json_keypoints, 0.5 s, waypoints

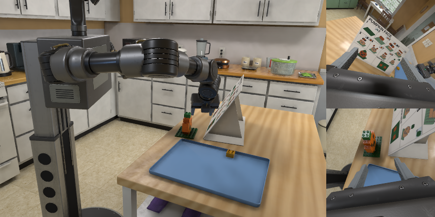R 585 -31 172, -4 66 -75, 100 6 1, 69. L 484 393 319, 92 -28 -28, -15 -90 40, 110. Camera 477 -1080 537, -6 95 -32, 100 7 2
{"right": {"points": [589.0, -110.2, 261.6, 540.5, -33.5, 171.5, 629.0, -28.0, 172.1]}, "left": {"points": [373.9, 426.5, 352.3, 474.6, 334.6, 345.0, 494.1, 452.2, 293.0]}}

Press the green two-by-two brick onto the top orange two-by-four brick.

{"right": {"points": [592.5, -115.4, 262.1, 543.6, -38.8, 172.1, 632.0, -33.1, 172.5]}, "left": {"points": [373.7, 428.4, 351.9, 473.6, 335.7, 344.6, 494.1, 453.0, 292.6]}}
